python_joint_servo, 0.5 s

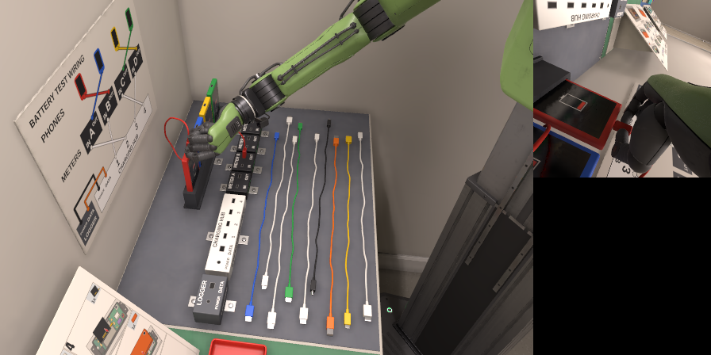R joints -21 45 72 27 -39, 436 -496 167, 82 -51 -27, 52 85 -4, 2, tips 17 35 106, 19 57 108, 7 46 62, -10 44 55. Torso joints 923. Base. Camera 631 219 824, -34 -60 -73, -87 49 0
arm.servo_j([-0.359, 0.778, 1.255, 0.473, -0.686])
arm.gripper.move(0.002)
arm.move_thumb(0.017, 0.035, 0.106)
arm.move_index(0.019, 0.057, 0.108)
arm.move_middle(0.007, 0.046, 0.062)
arm.move_ring(-0.010, 0.044, 0.055)
torso.move(0.923)
base.move(0.000, 0.000, 0.000)

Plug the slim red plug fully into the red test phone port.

arm.servo_j([-0.361, 0.777, 1.254, 0.477, -0.689])
arm.gripper.move(0.009)
arm.move_thumb(0.017, 0.030, 0.106)
arm.move_index(0.018, 0.063, 0.108)
arm.move_middle(0.007, 0.045, 0.064)
arm.move_ring(-0.010, 0.043, 0.057)
